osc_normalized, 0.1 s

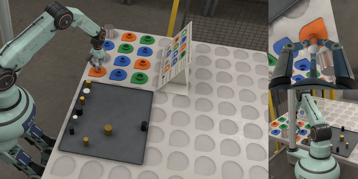R 298 488 52, -1 -1 -100, -55 84 0, 25, tips 0 -19 146, 18 11 146, -18 11 146. Base. Camera 643 -792 1292, -5 67 -74, 99 16 7

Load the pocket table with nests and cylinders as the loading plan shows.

[0.001, 0.001, -0.008, 0.000, 0.000, 0.000, 0.65, 0.000, -0.033, 0.010, 0.036, 0.022, 0.013, -0.038, 0.019, 0.013, 0.000, 0.000, 0.000]
